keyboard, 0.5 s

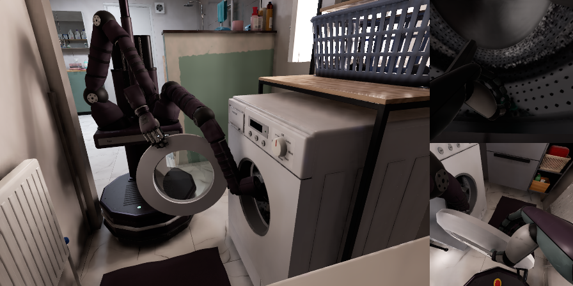R -241 363 981, 40 88 27, 24 18 -95, 37, tips 16 16 140, 22 68 140, 5 68 141, -12 67 136, -27 65 121. L 270 743 891, 12 99 -3, -82 8 -57, 18, tips 15 -27 139, 21 -60 140, 4 -60 140, -12 -55 136, -28 -58 120. Camera 1051, -1 36 93, 100 2 0

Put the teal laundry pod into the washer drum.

R> x15 L> f3 w2 z2 thumb 0 12 2 index 1 -8 2 middle 0 -6 2 ring 0 -2 0 little 0 -3 0
